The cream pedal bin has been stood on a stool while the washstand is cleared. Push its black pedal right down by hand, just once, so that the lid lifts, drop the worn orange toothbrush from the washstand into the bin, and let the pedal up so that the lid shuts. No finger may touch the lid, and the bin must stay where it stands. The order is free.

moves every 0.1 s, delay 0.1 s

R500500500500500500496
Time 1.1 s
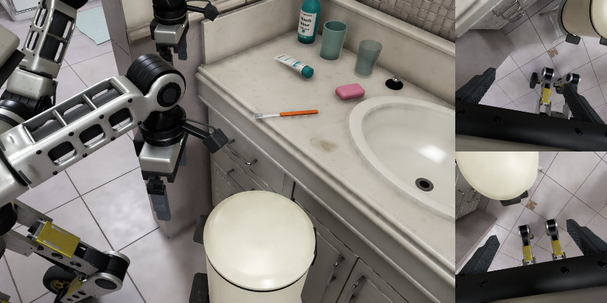C546 R475628350500600500487500401110e418587308 L468626436500600500487500401110e406588467

R499504499 L499502500499501498500
R498511498500499498492 L498505499498502495494
R496519496499498497500 L496508497497504492500
R494525495499498496489 L495512495496506489496
R493532494499498495500 L494515495496507486500
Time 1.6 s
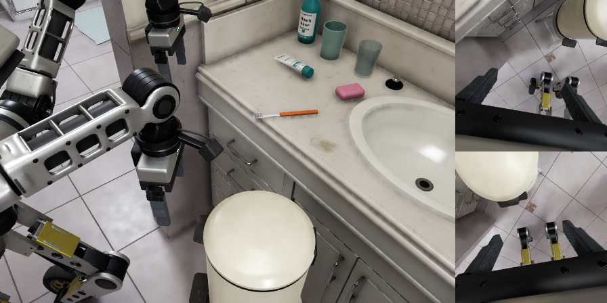C546 R474635349503600499489500401087e417587305 L467629435509600496483498402100e403590471

R492537494499497495489e493497482 L493516494495507485495
R492540494499497494500e494498485 L494516493494507484500
R491541494499497494489e495500487 L495517494495507484495
R491541494499497494500e497501490 L497518494495506484500
R492540495499497494489e499501493 L499518495495506484495
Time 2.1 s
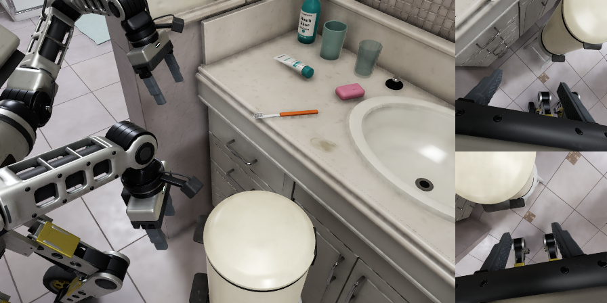C546 R469656346514599498495498400065e414586296 L464638431537592484469496405090e393605486

R492541498499498494500e502501498 L502518497496505483500
R492542499500498494489e503502503 L505519499496504483494
R492542500500498495500e508507502 L508519501495504483500
R492541501499498495488e513513501 L512520505495503483494
R493542502499498495500e518519500 L518521509495501483500
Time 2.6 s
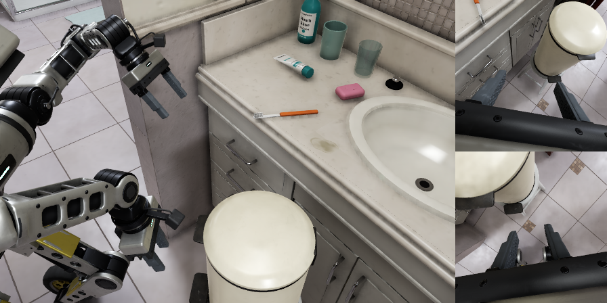C546 R465679345525597497498498400031e416588295 L467648431562573472460500409073e393640495

R494542504500499495488e522526498 L522523513494500483493
R495541507500500495500e523528502 L526523515494498483500
R496541509500500495490e523531506 L530523516494496483491
R498541510500500496500e522532510 L536520512494494484500
R500541511500501496492e522538511 L541517505495491485491
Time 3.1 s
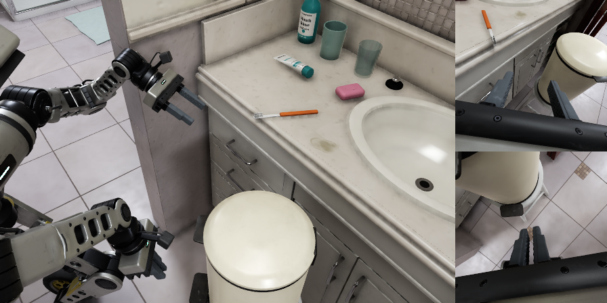C546 R462705349534594497499497400008e430606297 L483661438585543468464502407057e389685480

R503540512500501496500e519537514 L545510497495488488500
R505540514500502496500e517541514 L548502491496486492500e537515477
R507539515500502495500e514544514 L551495491497485498500e553507474
R510538516500502494500e511547512 L552490495497485503500
R513537516500503493500e508548514 L551487503498486508500
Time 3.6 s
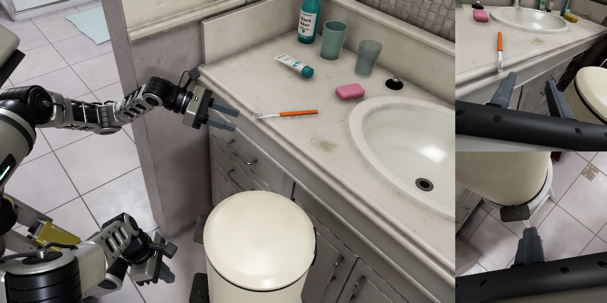C546 R465725356541591495496497400000e438624304 L507662435594532487486500401048e403692470

R516536516501503493500e504544515 L550488512499488512497e557472480
R518534515501503493500e500546512 L546490520500490514497
R520534514501503493500 L543496526500491517500
R519528512501503493500e496535516 L537496528500492516500
R517524511500502494500e494532512 L529498527500494515500
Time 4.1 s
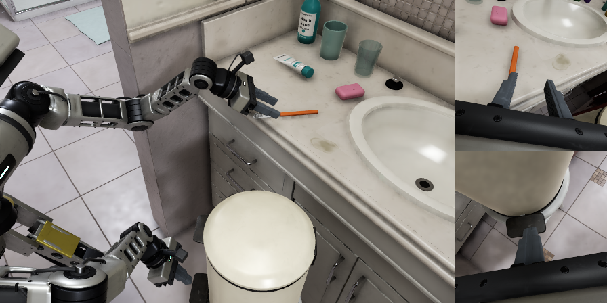C546 R475745365553585493489499401000e439653313 L534658445582556506508499400045e436673457

R514518507500502496500e494526508 L521499523500496512500
R510512504501501497500 L513498517500496508500
R506506503501500498500 L507500510500497505500
R503502501500500499500
L500500502
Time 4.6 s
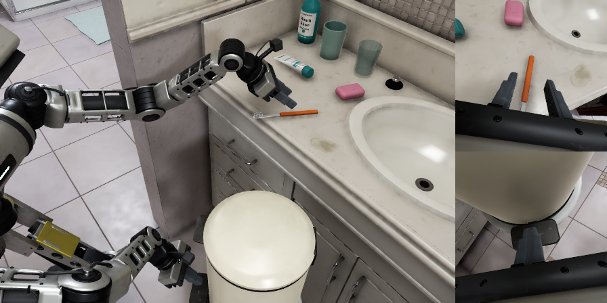C546 R480751367557582492487500401000e437661317 L541657452573567510513500401045e443663454

hold
hold
R500500500
L500501501500500500497
L502507501
L504513500499500500495
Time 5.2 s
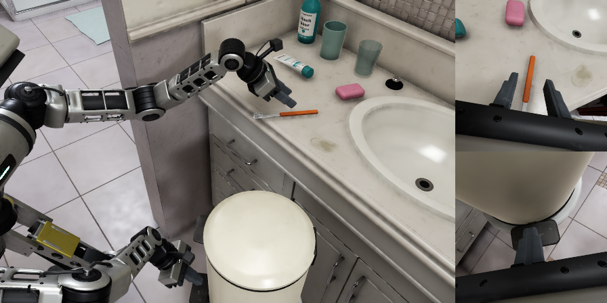C546 R480751367557582492487500401000e437661317 L541658453574567510513500401042e442664454

L505517499
L504518500500500500500
L503516500
L501513500
L500510500
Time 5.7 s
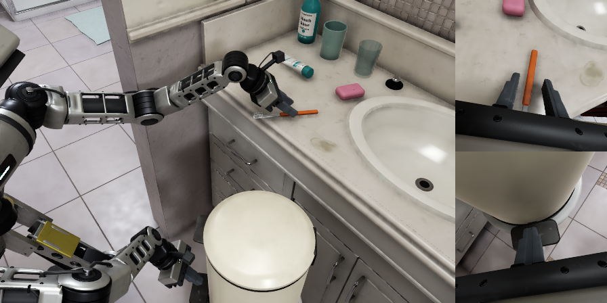C546 R480751367557582492487500401000e437661317 L543667452573567510513500401037e441667454

L500508500
L500505500
hold
hold
L500500500500500500462
hold
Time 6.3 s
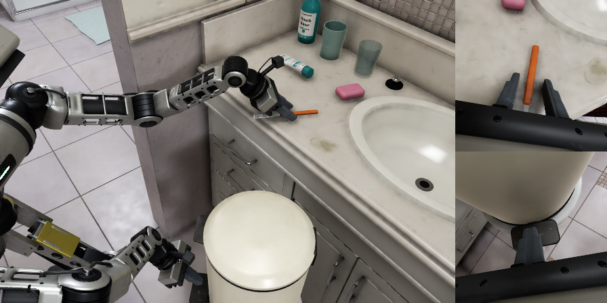C546 R480751367557582492487500401000e437661317 L543669452574567510513500401037e440669454

hold
hold
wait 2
R501504499 L500493500
R501509499 L500485500
R500513499 L499477497
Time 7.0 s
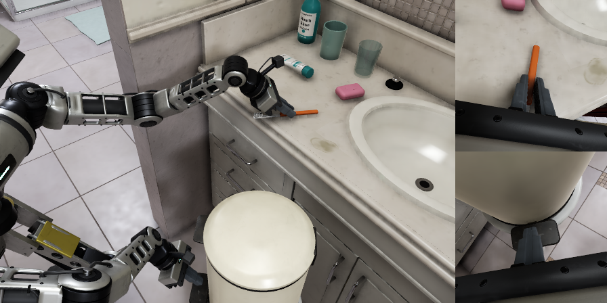C546 R480752367557582492487500401000e437661317 L543668452574567510513500401012e441668454

R500515500e495515501 L497475492
R500514500e494517499 L494478481
R500512500e494515499 L491484471
R500510500 L488490464500501500500
R500511500 L486495461
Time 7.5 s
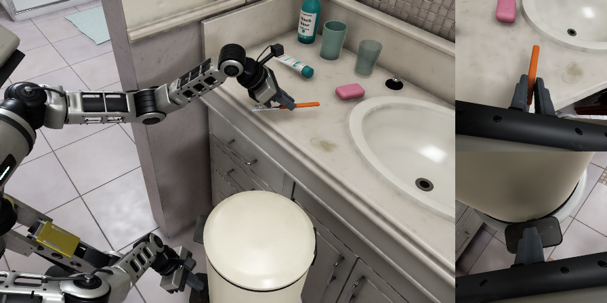C546 R480759367557582492487500401000e434669317 L540657445574567510513500401012e444664451

R500515500 L487499459
R500517500 L487499460500501501500
R500517500 L489499466
R500516500 L492500472500501500500
R500514500 L494500480
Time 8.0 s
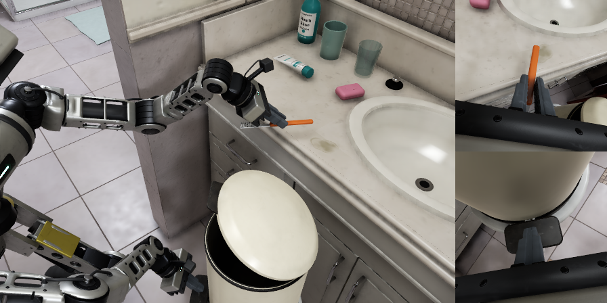C546 R480763367558581492487500401000e433672318 L532655424574567509512500401012e445667443

R500513500 L496500486
R500511500 L499500493
R500509500
hold
hold
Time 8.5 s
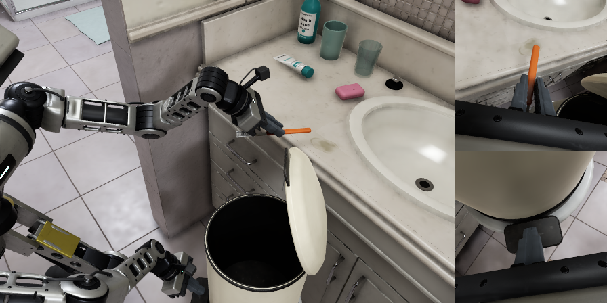C546 R480766367557582492487500401000e431674320 L530654417574567508511500401012e446668440

hold
L500500500
L498502496500500501500
L495506488500500502500
L492512478500500504500
L487516469499500505500
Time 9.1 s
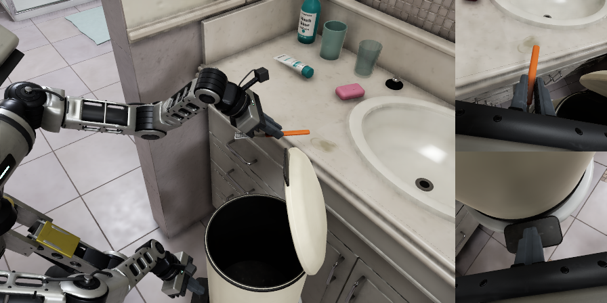C546 R480766367557582492487500401000e431674320 L529656413573568508511500401012e446669438

L483519462499499506500
L481522458499499508500
L481523456499500508500
L482523456499500508500
L486524458499499507500e500503475
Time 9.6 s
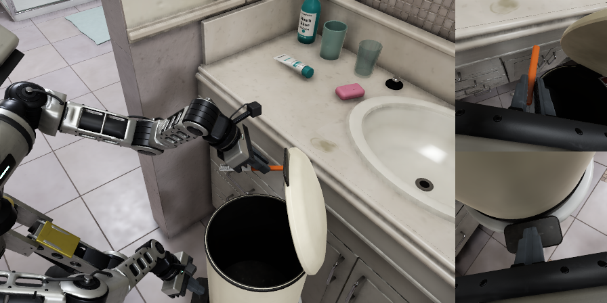C546 R480766367557582492487500401000e431674320 L520666394564576508512500401012e447672427

L491524461499499506500
L497523465499500505500
L502523468
L506523472
L509522474
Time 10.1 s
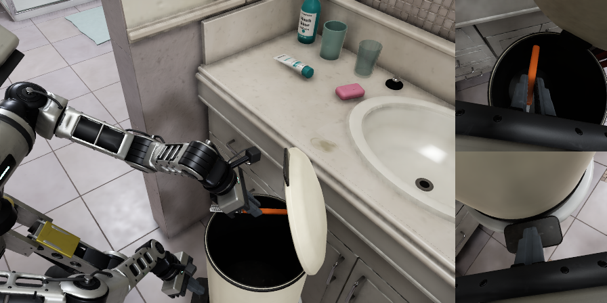C546 R480766367557582492487500401000e431674320 L516678373556582507513500401012e446674414

L510519478
L508515484
L505509491
L502504496
L501501499500500500538
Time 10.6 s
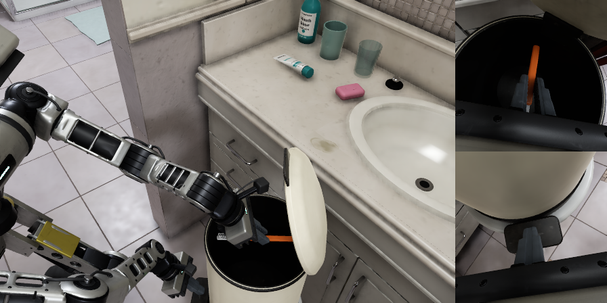C546 R480766367557582492487500401000e431674320 L520687363557582507513500401012e445674406

hold
hold
hold
hold
hold
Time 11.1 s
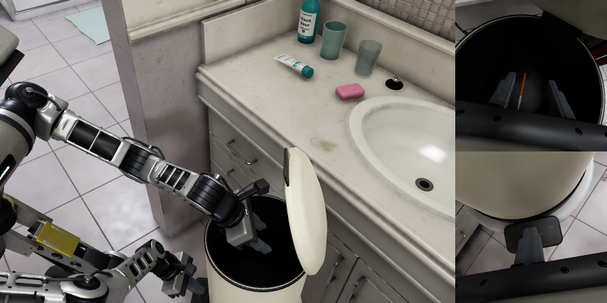C546 R480766367557582492487500401000e431674320 L520687363557582507513500401050e445673406

hold
hold
L501501501
hold
L501502500
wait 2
L499491503500500499500
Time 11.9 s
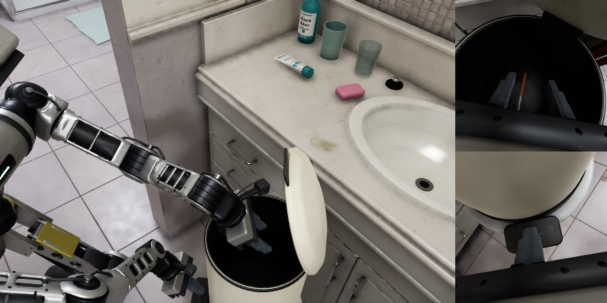C546 R480766367557582492487500401000e431674320 L520688363557582507513500401050e445674407

L498481507500500498500
L498471514501500497500
L498465521501500496500
L498465531500500496500
L498471540501500496500
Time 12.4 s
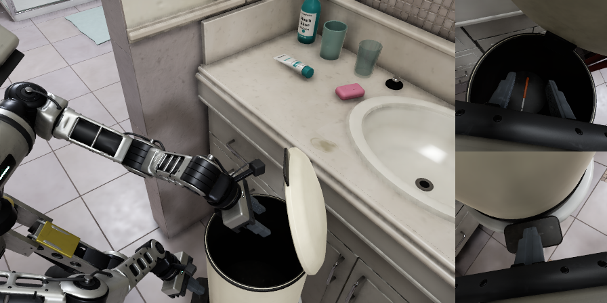C546 R480766367557582492487500401000e431674320 L519676369561579508513500401050e446672410

L500478547501500496500
L501485550501500496500e499503538
L501487552501500496500
L501488552500500497500
R499502499 L501488551500500497500
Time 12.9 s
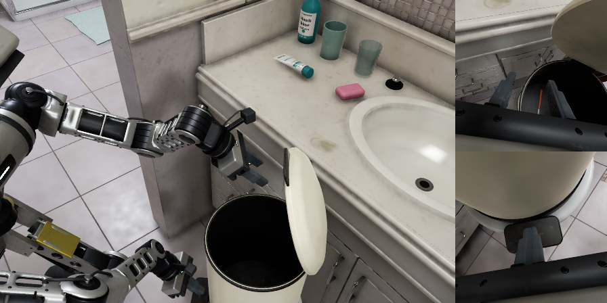C546 R480766367557582492487500401000e432674320 L518663394567574509512500401050e447672429

R499498499 L502488550501499496500
R499493500 L501488546501499496500
R500490500 L500489540500500497500
R501491500 L500493530500500498500
R501493500 L501495519
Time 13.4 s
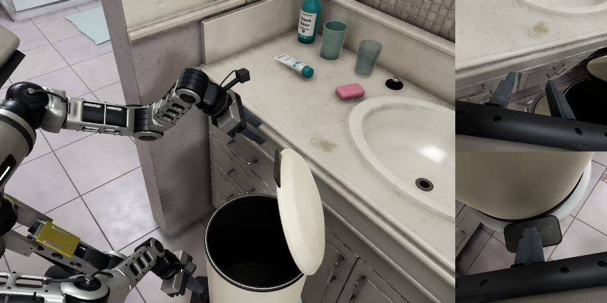C546 R480764367557582492487500401000e433672318 L519657420572569509513500401050e442673445

R500495500 L501498509
R500496500 L500500503
R500496500
R500496500
R500496500
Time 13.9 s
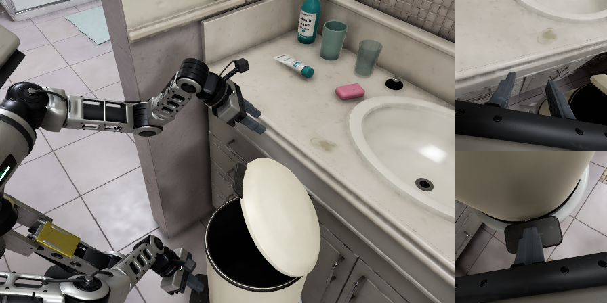C546 R480760367557582492487500401000e434670317 L519655425572568509513500401050e441673448

R500496500
R500495500 L500500500
R500494500
R497490500
R493485501500500500510
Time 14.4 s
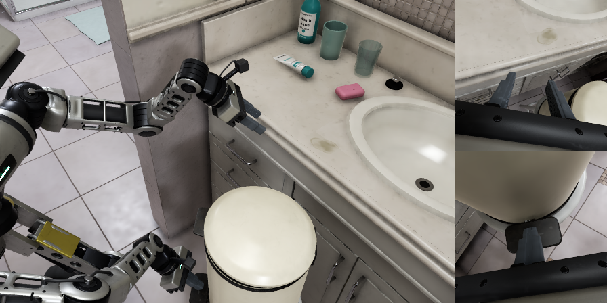C546 R480758367557582492487500401000e435668316 L519656425572569509513500401050e441673448

R487480502500500500509
R481476502500500500520
R475473503
R470474505500500500518
R471478504
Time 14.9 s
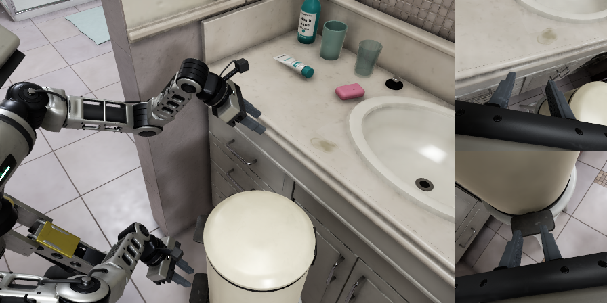C546 R471746368557582493487500401029e437660312 L519655425572569509513500401050e441673448

R476482503499501500506
R483486502
R488491502500500500500
R494496500
hold
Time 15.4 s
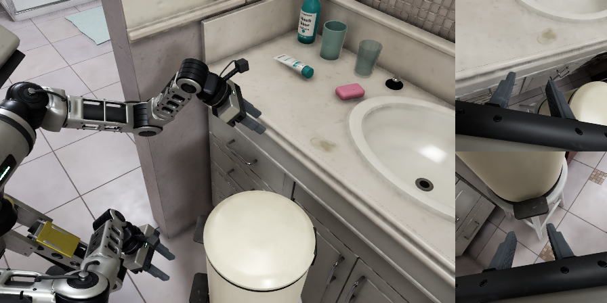C546 R459737370557582492487500401049e439656312 L519656425572569509513500401050e441673448

hold
hold
hold
hold
hold
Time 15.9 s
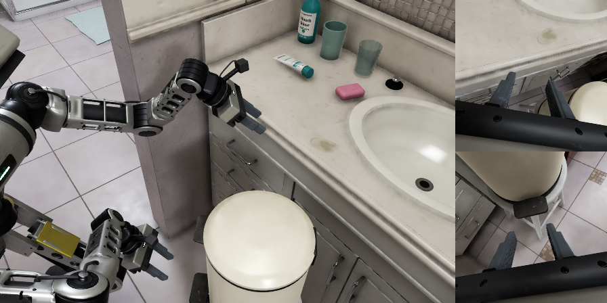C546 R459736369557582492487500401049e439655312 L519656425572569509513500401050e441673448

hold
hold
hold
hold
hold
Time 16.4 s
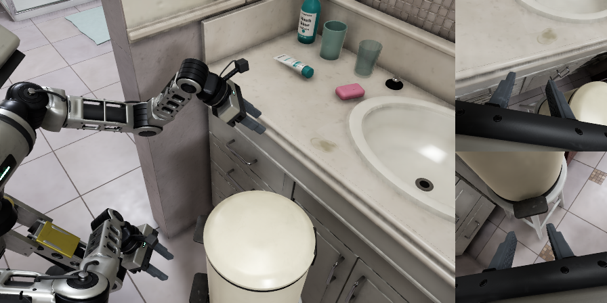C546 R459736369557582492487500401049e439655312 L519656425572569509513500401050e441673448

done
